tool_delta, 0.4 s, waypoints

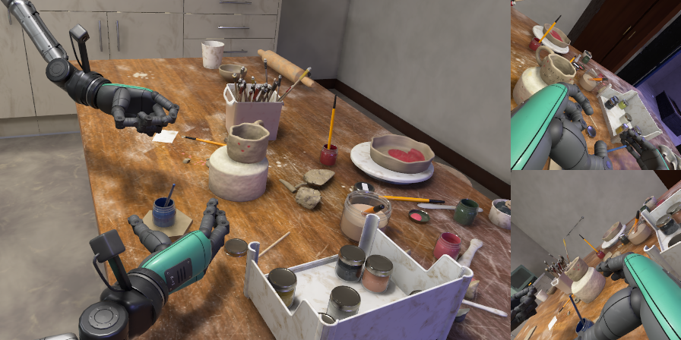R -83 391 549, -29 5 96, 95 -9 29, 96, tips 15 -12 123, 21 106 124, 4 107 125, -12 107 121, -28 103 103. L -150 329 719, 46 22 -86, -88 -4 -48, 25, tips 17 -19 107, 16 -75 107, 6 -44 74, -10 -40 66, -21 -39 59. Camera 506, 4 49 87, 100 -9 0

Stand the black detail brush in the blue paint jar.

done
